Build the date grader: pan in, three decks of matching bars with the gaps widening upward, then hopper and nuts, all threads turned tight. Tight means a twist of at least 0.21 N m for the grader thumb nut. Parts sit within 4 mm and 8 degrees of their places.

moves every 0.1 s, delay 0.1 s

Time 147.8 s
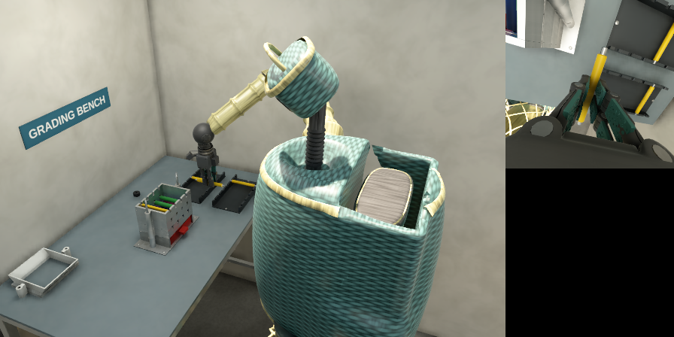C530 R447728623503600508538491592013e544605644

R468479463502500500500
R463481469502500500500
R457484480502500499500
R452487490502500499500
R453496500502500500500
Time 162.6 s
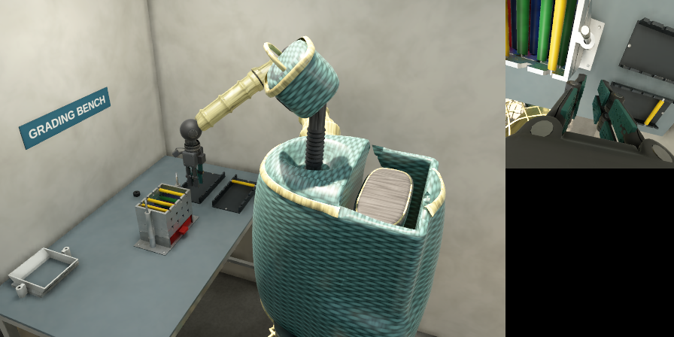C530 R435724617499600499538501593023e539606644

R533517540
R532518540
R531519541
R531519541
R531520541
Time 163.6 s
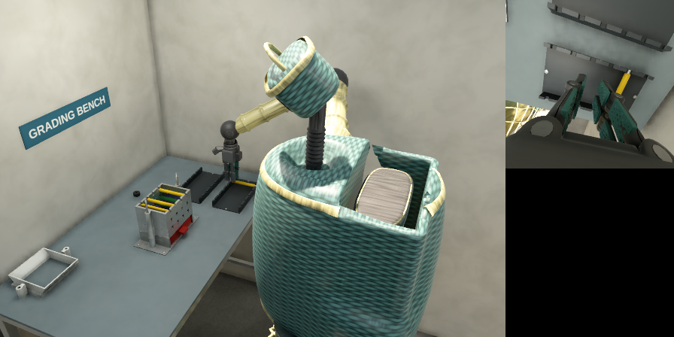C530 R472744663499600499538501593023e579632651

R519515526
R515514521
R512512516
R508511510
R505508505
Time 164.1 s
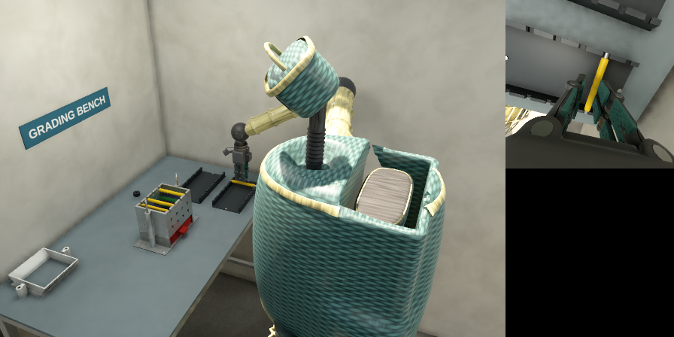C530 R481752675500600500538500593023e586640651

R502504501
hold
hold
hold
hold
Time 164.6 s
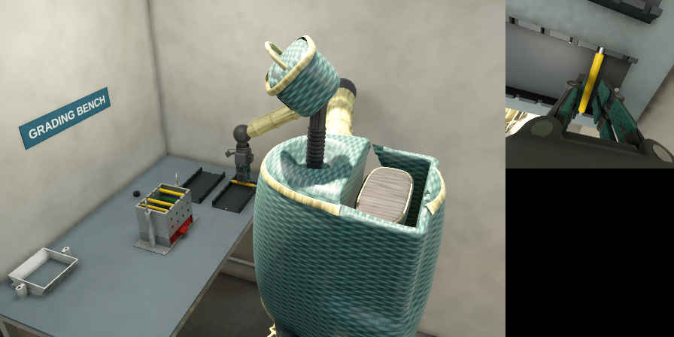C530 R483755678500600500538500593023e586641651

hold
R499498498
hold
R499499498
hold
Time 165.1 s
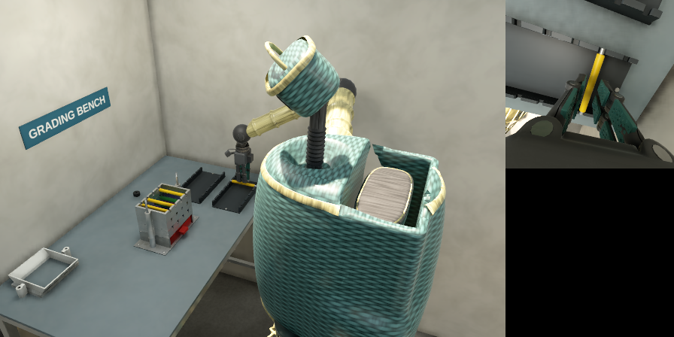C530 R483755677500600500538500593023e586641651

hold
R501507501
R501514501
R501515501
R500511501
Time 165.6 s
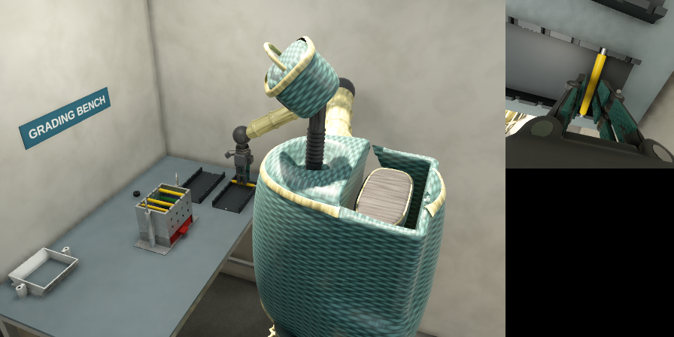C530 R483758677500600500538500593023e585641652

R500507500
R500503499500500501486
R499501498
hold
hold
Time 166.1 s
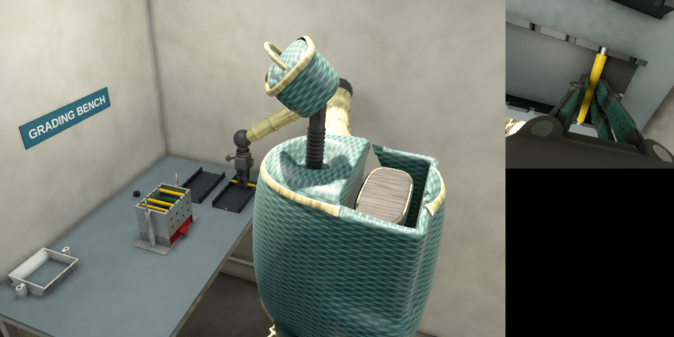C530 R483762678499600500538500593013e583641652

R500500499
R500500499500500500496
R500500499500500500504
hold
hold
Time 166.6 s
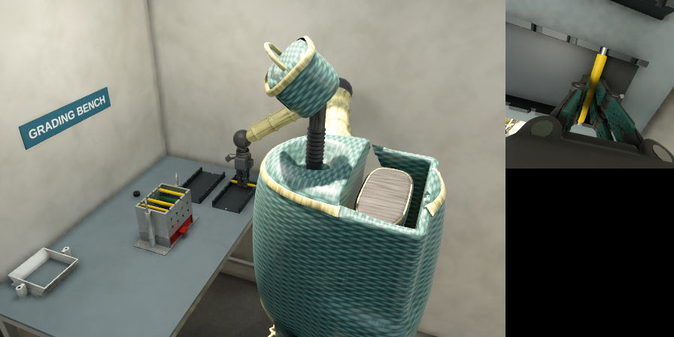C530 R483762677499600500538500593013e583641652

R500491500
R500482499
R497477495
R493477490
R485477480
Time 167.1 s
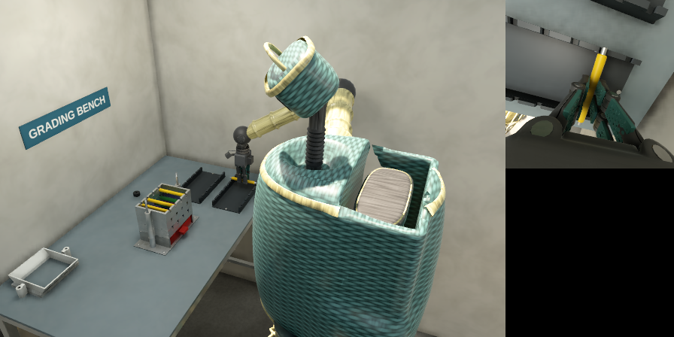C530 R483756677499600500538501593013e586641651

R479477471
R475477463
R473477459e478480500
R472477457e477479499
R473478456e476481499
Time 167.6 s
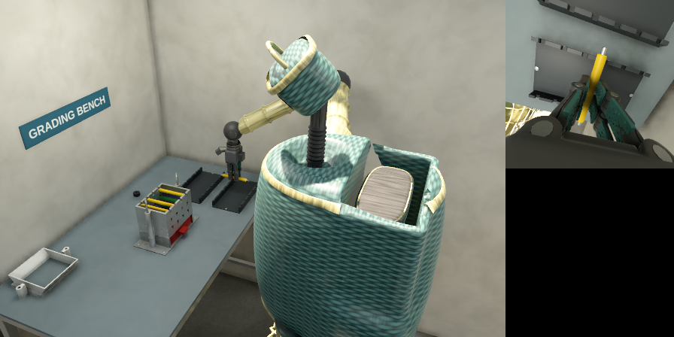C530 R473746664499600500538500593013e578631651

R474479456
R475480456
R477481457
R479481459
R480482460
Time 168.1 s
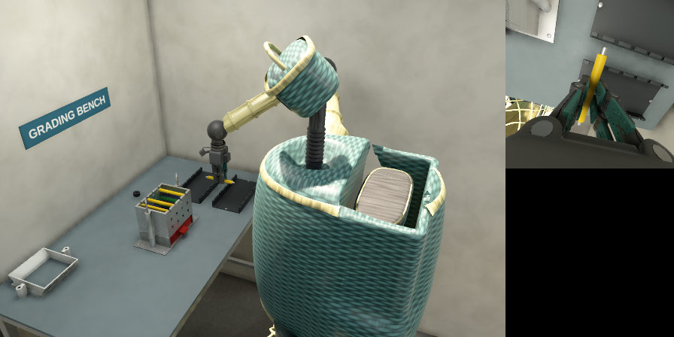C530 R457733638500600501538499593013e563618650

R479482459
R476482457
R472482456
R468484460
R463487465
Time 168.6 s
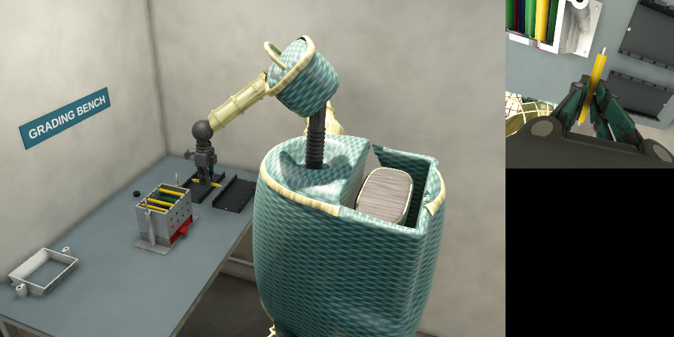C530 R445724616499600500538500593013e545606645

R458491472
R455493476500500501500
R454495480
R457497484
R464501489
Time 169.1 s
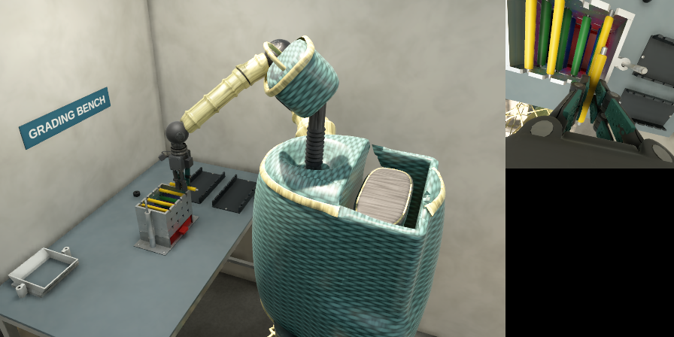C530 R422719601500600500538500593013e520599637

R470503494
R478505496
R486505497
R494504498
hold
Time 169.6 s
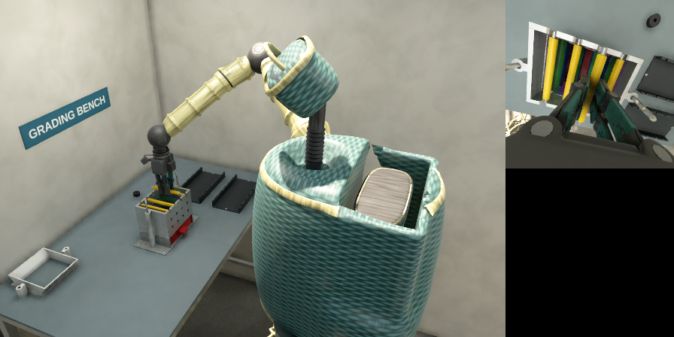C530 R408721597499600500538500593013e506601632

hold
hold
hold
hold
R500500501
R501500501
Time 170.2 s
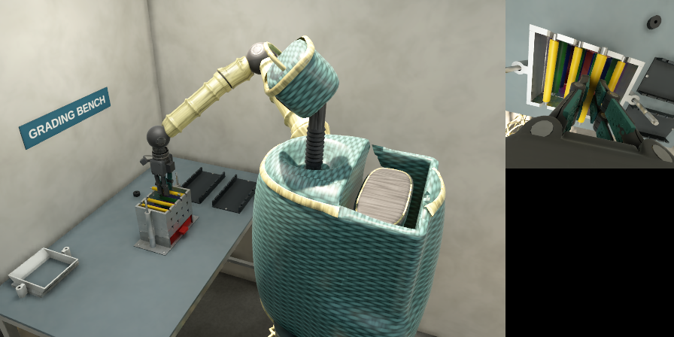C530 R407722597499600500538501593013e505601632

R501500501
hold
hold
hold
R500506499
R500512500
